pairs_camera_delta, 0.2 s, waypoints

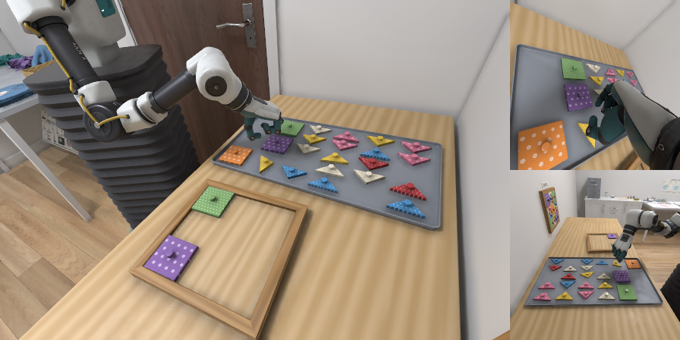R 28 -89 668, 11 75 66, 92 -33 22, 10, tips 17 29 106, 18 65 107, 6 43 74, -10 40 66, -21 39 59. Base. Camera 440, -11 -75 -65

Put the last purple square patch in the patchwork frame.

position x=+29 y=-13 z=+36 rotation rx=+0.2 ry=+6.0 rz=+5.3 grip=-1 index index_x=+0 index_y=+0 index_z=+0 middle middle_x=+0 middle_y=+0 middle_z=+0 ring ring_x=+0 ring_y=+0 ring_z=+0 little little_x=-1 little_y=+1 little_z=+0 | base forward=+0 left=+0 turn_left=+0.0
